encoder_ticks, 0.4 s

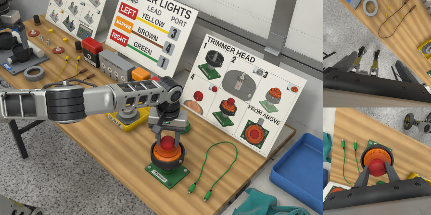R joints 27 113 -57 72 -61 72 -45, 216 -691 146, 0 0 -100, -11 99 0, 45. L joints 111 1 -84 77 109 -100 79, 398 -66 296, 0 0 -100, 0 -100 0, 110. Torso joints 425. Camera -535 -872 981, 72 19 -67, 26 -97 0
2360,3337,1395,2866,1359,2869,1531,45,3311,2060,1090,2930,3294,909,2951,110,425

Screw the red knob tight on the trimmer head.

2285,3356,1413,2865,1418,2838,2052,35,3312,2059,1091,2929,3294,908,2951,110,425
